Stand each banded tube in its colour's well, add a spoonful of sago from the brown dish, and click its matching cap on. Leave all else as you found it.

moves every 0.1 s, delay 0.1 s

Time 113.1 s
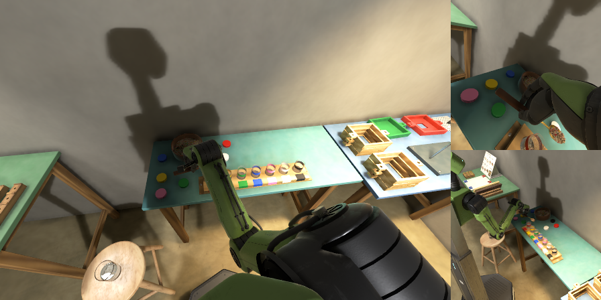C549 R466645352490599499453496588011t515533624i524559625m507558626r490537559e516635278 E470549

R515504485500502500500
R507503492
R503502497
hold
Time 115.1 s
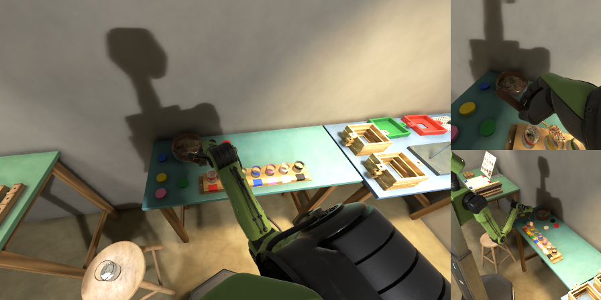C549 R474640358461592506503495600011t515533624i524559625m507558626r490537559e529637279 E470549

R510493508502512511500
R511493506502511511500
R512493504503510512500
R512493503504510513500
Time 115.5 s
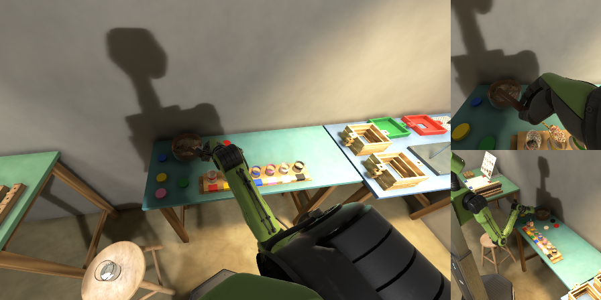C549 R478637362448584516520495598011t515533624i524559625m507558626r490537559e535637278 E470549

R513493501504509513500
R513493500505507513500
R513493499505506512500
R512493497505504513500
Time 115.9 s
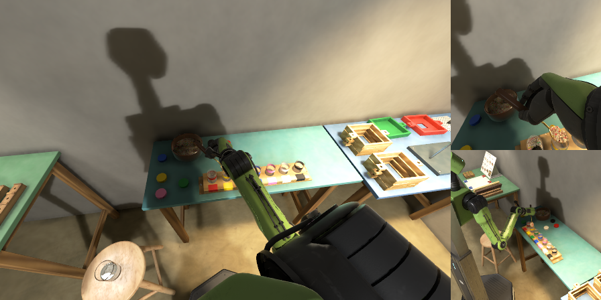C549 R483634363436572528534494594011t515533624i524559625m507558626r490537559e546637275 E470549

R512493496506503513500
R512494495506501513500
R513494495506499513500
R514495493507496515500
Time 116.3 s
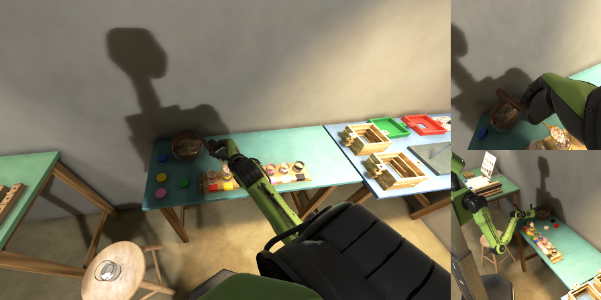C549 R487630362425556536539494592011t515533624i524559625m507558626r490537559e559634270 E470549

R516495492507492516500
R517496492506487518500
R517497493505482519500
R517499496503480519500
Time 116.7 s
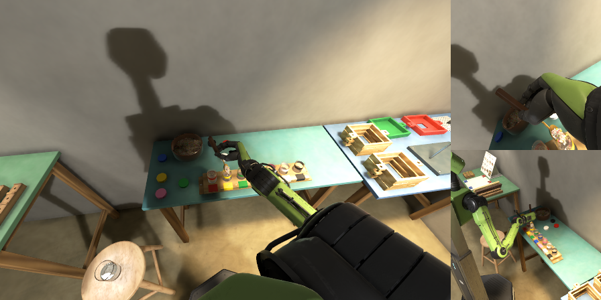C549 R494627359409531528527493596011t515533624i524559625m507558626r490537559e586619271 E470549

R518500498502481520500
R520501500502484522500
R522503501501487523500
R522504502500490523500
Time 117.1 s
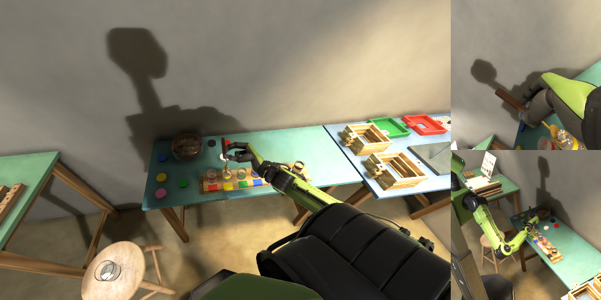C549 R501627357400505506505495600011t515533624i524559625m507558626r490537559e592613274 E470549

R520506502499493521500
R511504501500497513500
R503501500500499505500
hold
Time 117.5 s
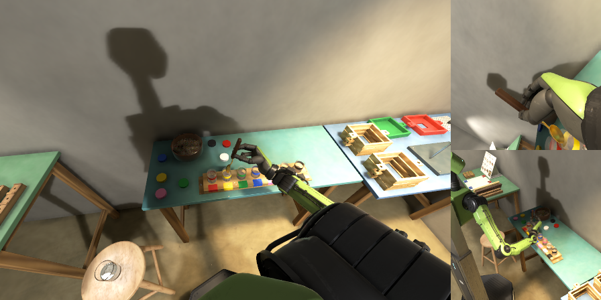C549 R509628357403478495496495600011t515533624i524559625m507558626r490537559e587617275 E470549

hold
hold
hold
hold
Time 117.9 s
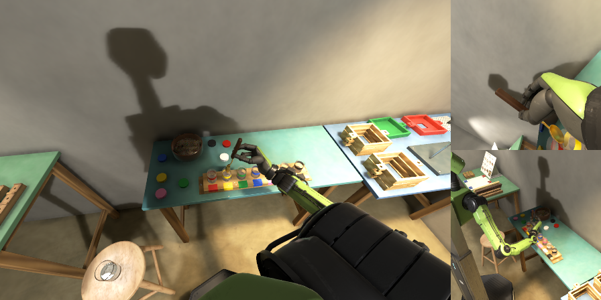C549 R509627357403477495496495600011t515533624i524559625m507558626r490537559e587618275 E470549

hold
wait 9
R499491501500498500500
R495484503500497499500
R486484506500502495500
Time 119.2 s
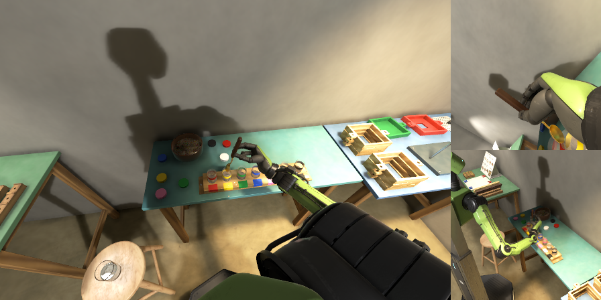C549 R509625358403477493494495600011t515533624i524559625m507558626r490537559e587617275 E470549

R476490507500509492500
R467493509500515489500
R462495510500520488500
R461496513499522487500
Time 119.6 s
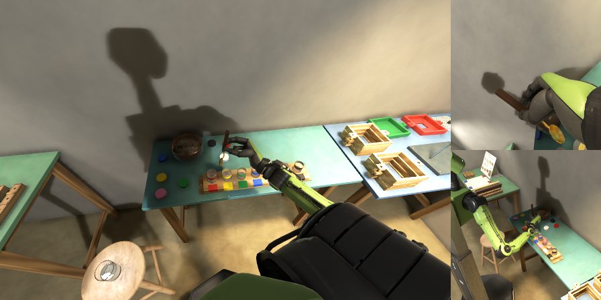C549 R498621362401490509509495599011t515533624i524559625m507558626r490537559e586618275 E470549

R459497516498522486500
R454498521496520484500
R449499526494515482500
R446500530492508480500
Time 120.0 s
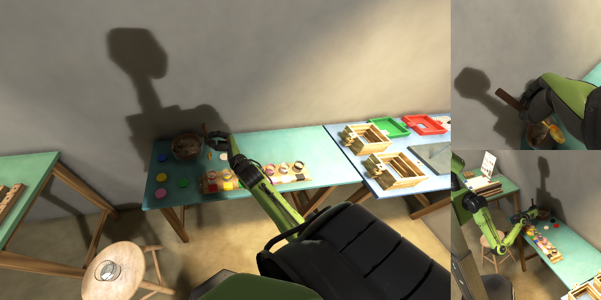C549 R480621371408511537537494593011t515533624i524559625m507558626r490537559e561633271 E470549

R446501532492502480500
R446504531492497480500
R445505529492494480500
R444506528493490479500
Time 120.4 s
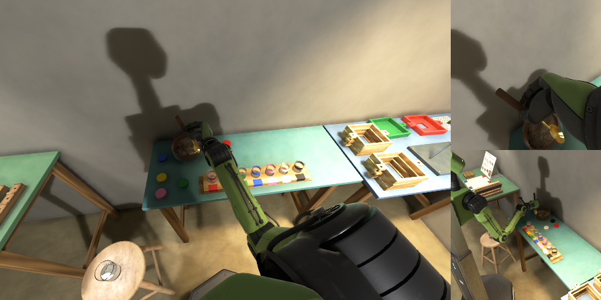C549 R454623385417544534535494594011t515533624i524559625m507558626r490537559e520633287 E470549

R444508526494488479500
R445512524495487480500
R448516521496486482500
R460522516497489486500
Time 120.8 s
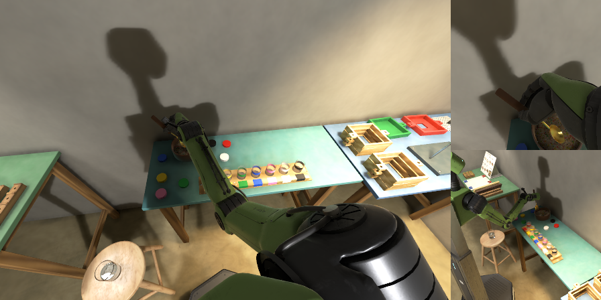C549 R433628393427566517517494598011t515533624i524559625m507558626r490537559e504623299 E470549

R474526511498492490500
R489527506
R499524503
R503517501
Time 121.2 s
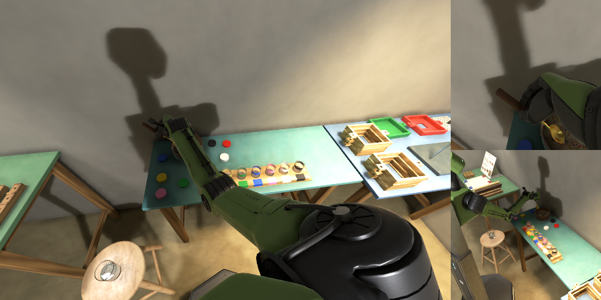C549 R423638396434574508506495600011t515533624i524559625m507558626r490537559e495613307 E470549

R502507501
R501502500
hold
hold
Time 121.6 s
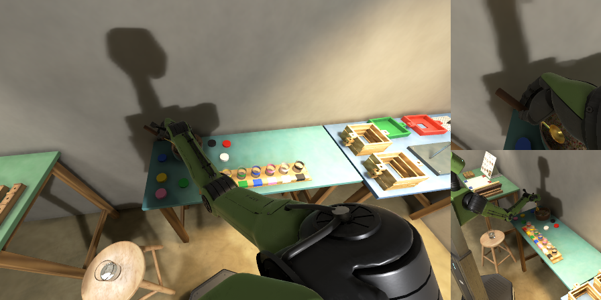C549 R423641396434574509507494600011t515533624i524559625m507558626r490537559e495613307 E470549

hold
hold
R501500500
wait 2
R500500500
hold
R500502500
R501510498
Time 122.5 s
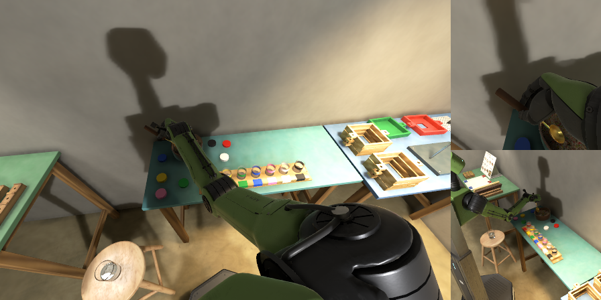C549 R423641397434574509507494600011t515533624i524559625m507558626r490537559e496613307 E470549

R503519497500500499500
R505525498500500498500
R508524500500500498500
R514517501500501498500
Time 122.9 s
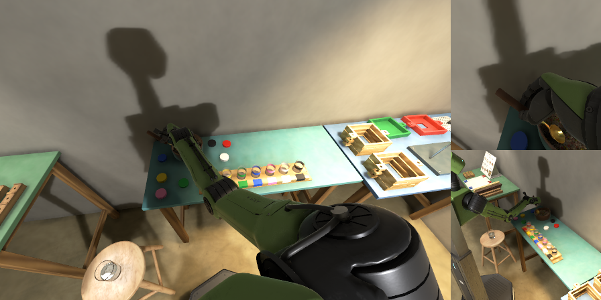C549 R425649396435575509507494600011t515533624i524559625m507558626r490537559e496615306 E470549

R521509502500503499500
R525504503500504499500
R525503503499503498500
R521503503499501495500
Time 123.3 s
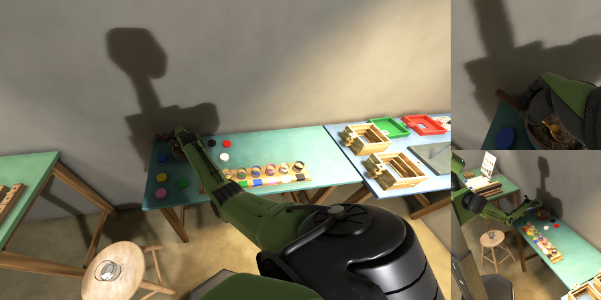C549 R434653397437577511511494599011t515533624i524559625m507558626r490537559e501618305 E470549

R514506500499498492500
R504508496500493489500
R495509493500489487500
R491506492499489488500
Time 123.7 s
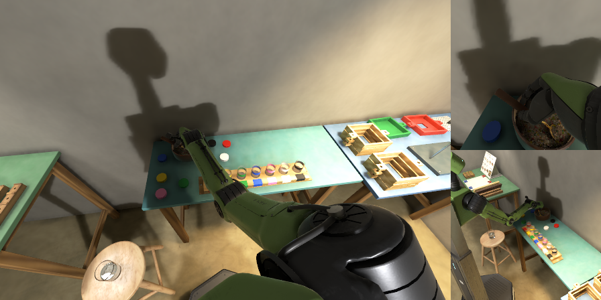C549 R438656396447584507504494600011t515533624i524559625m507558626r490537559e503619305 E470549

R491501494499491491500
R492494498
R495489502500500501500
R498487505500503504500
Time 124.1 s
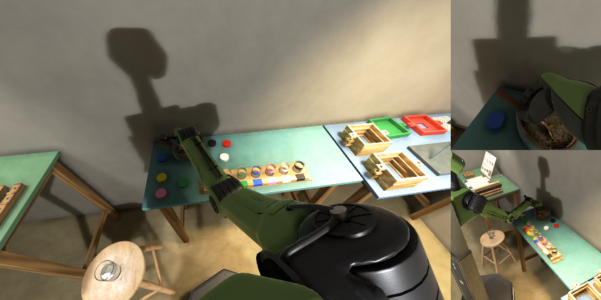C549 R436656394455589501493495600011t515533624i524559625m508558626r490537559e500616307 E470549

R501487506500505506500
R502487506500506507500
R502488505500505506500
R499491502500501502500
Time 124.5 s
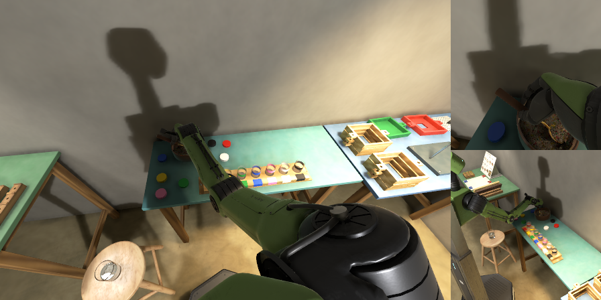C549 R436650397448585505502495600011t515533624i524559625m508558626r490537559e501616308 E470549

R495495499500497497500
R493499496500493494500
R493501494500492492500
R493502491501490491500
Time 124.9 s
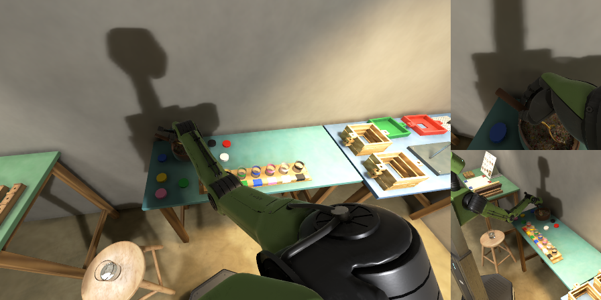C549 R434649396452588502495495600011t515533624i524559625m508558626r490537559e499614308 E470549

R492502489501488490500
R493503487501486489500
R494503485502485488500
R495504483503483488500
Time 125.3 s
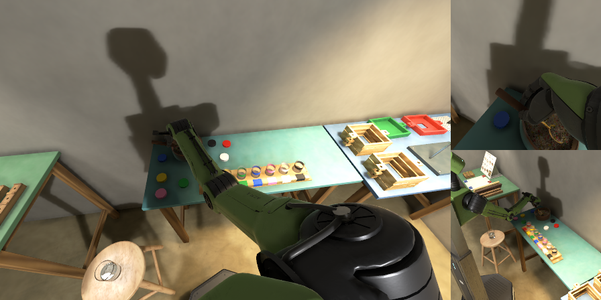C549 R431651390469595496474495596011t515533624i524559625m508558626r490537559e496612308 E470549

R497505483504483488500
R500505482504483489500
R501505482504484489500
R502504484504485491500
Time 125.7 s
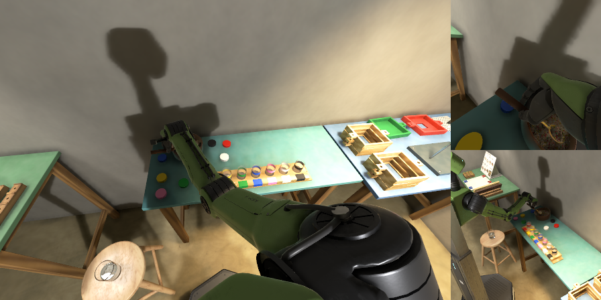C549 R432653384484599496453496588011t515533624i524559625m508558626r490537559e494613306 E470549

R503504487505487492500
R503503491503491495500
R501501496
hold
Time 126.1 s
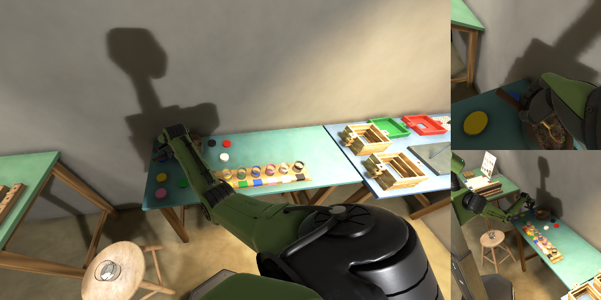C549 R433654379494600500439496579011t515533624i524559625m508558626r490537559e494616303 E470549

hold
R500500500500500500500
hold
hold
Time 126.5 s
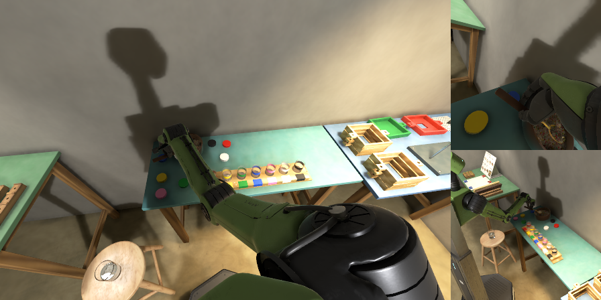C549 R433654379494600499439497579011t515533624i524559625m508558626r490537559e494616302 E470549

hold
hold
hold
hold
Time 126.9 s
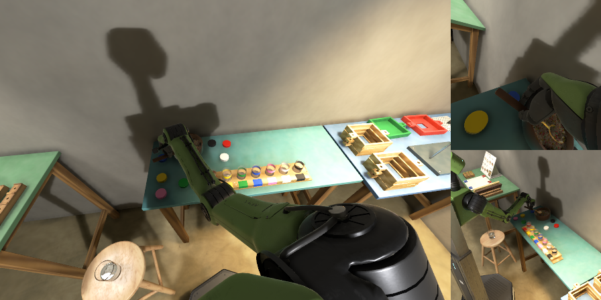C549 R433654379494600499439497579011t515533624i524559625m508558626r490537559e494616302 E470549

R503490495
R508481489500499500500
R516479478
R524483469
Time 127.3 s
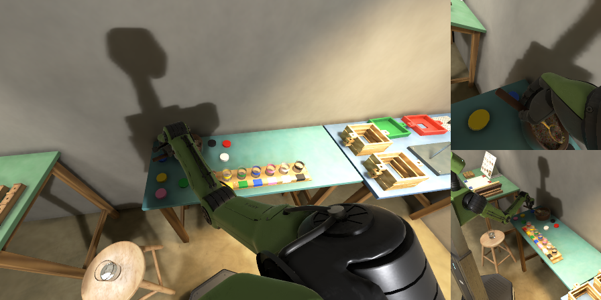C549 R435649376493600500438496579011t515533624i524559625m508558626r490537559e495618301 E470549

R528489464
R529493464
R529496464499501500500
R529497463498502500500
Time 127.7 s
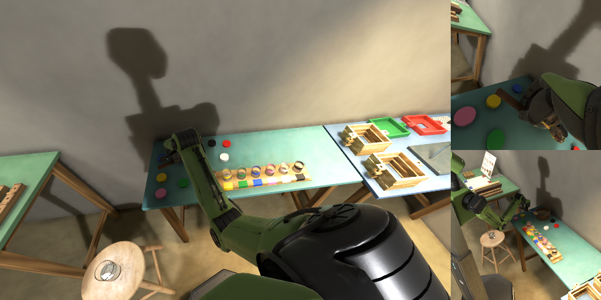C549 R449645360493600500439496579011t515533624i524559625m508558626r490537559e503629286 E470549

R530498463498502500500
R530499463498503500500
R530500463498503500500
R529500465499503500500
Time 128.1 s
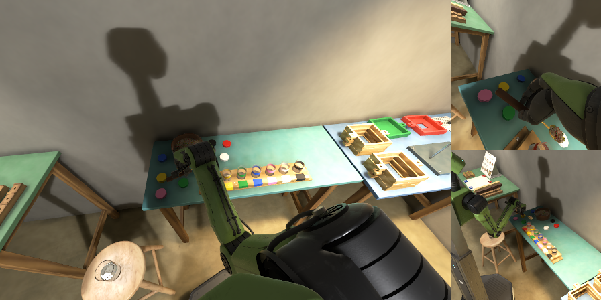C549 R460644346492600498441497581011t515533624i524559625m508558626r490537559e508634276 E470549

R524500470499502500500
R518500477
R510500488
hold
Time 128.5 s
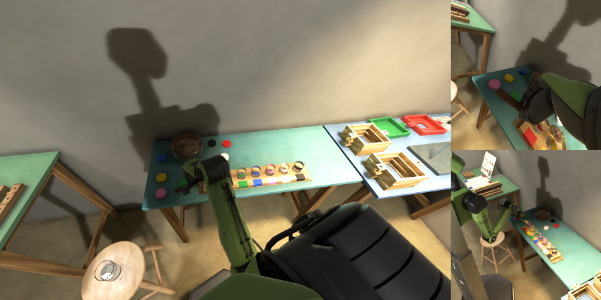C549 R469644334491600498443497582011t515533624i524559625m508558626r490537559e515637264 E470549

hold
hold
hold
hold
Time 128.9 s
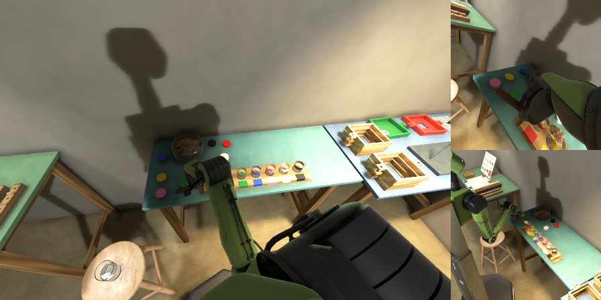C549 R469644334492600497443498582011t515533624i524559625m508558626r490537559e516637263 E470549

B502500494
B507500479
B513500461
R500500501500501500500 B518499448
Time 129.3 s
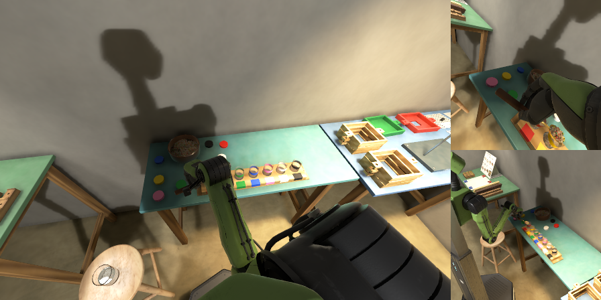C549 R469644334492600497443498582011t515533624i524559625m508558626r490537559e515638264 E470549

R501500501 B519499444
B517499450
R500500499500500500500 B512500465
B506500484
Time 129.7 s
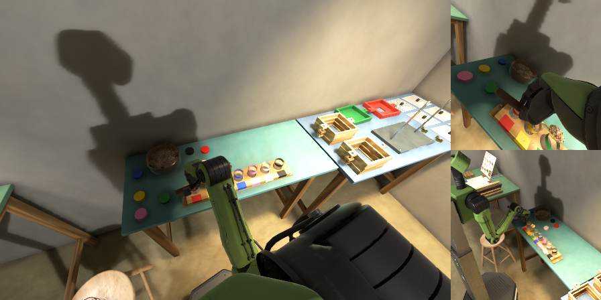C549 R470644334491600497444498583011t515533624i524559625m508558626r490537559e516637262 E470549

R499499499
hold
hold
hold
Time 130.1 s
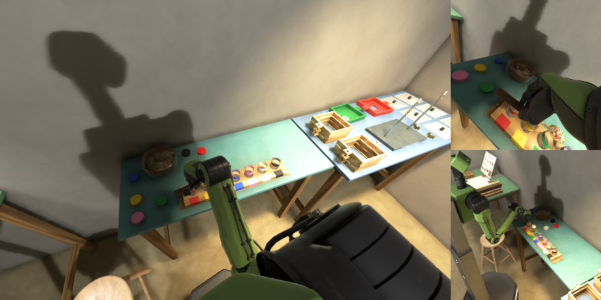C549 R469644334491600497444498583011t515533624i524559625m508558626r490537559e516637264 E470549

hold
R500505501500501500500
R500510501501502501500
R500509501
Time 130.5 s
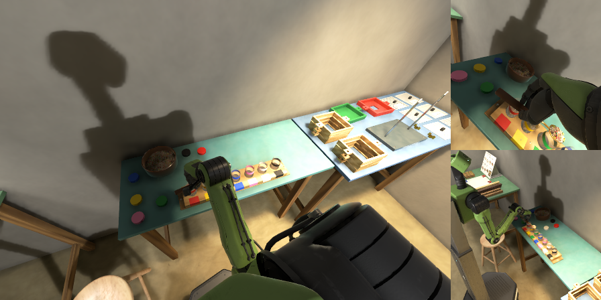C549 R469645334491600497444497583011t515533624i524559625m508558626r490537559e516638263 E470549

hold
R500500501
hold
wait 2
R499497505499505503500
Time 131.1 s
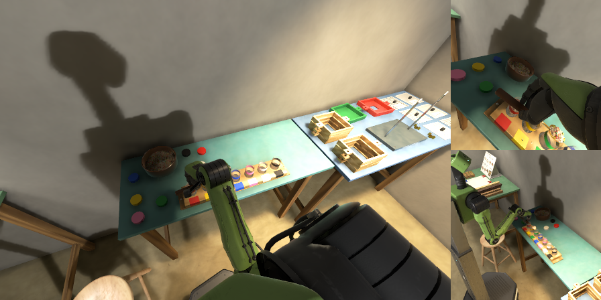C549 R469647335490600498445496583011t515533624i524559625m508558626r490537559e517638262 E470549

R498495510497510506500
R498494513497512507500
R498495514497512507500
R499495513497512507500
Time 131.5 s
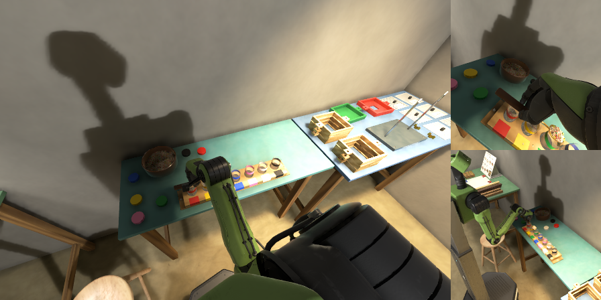C549 R468645338483599497455496589011t515533624i524559625m508558626r490537559e518638265 E470549

R500494513498512507500
R501494513498512507500
R502495513498512507500
R503495513499512508500
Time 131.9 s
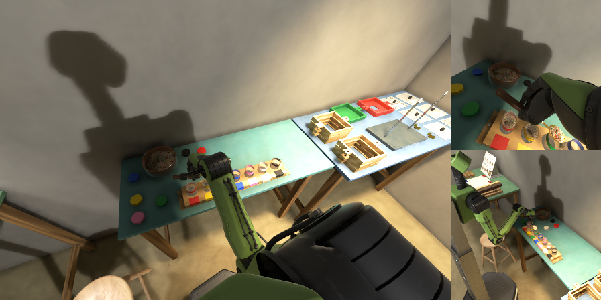C549 R468643344471596497474496597011t515533624i524559625m508558626r490537559e520638270 E470549

R504494513499512508500
R506494512499513509500
R507493511500513510500
R508493510501512510500
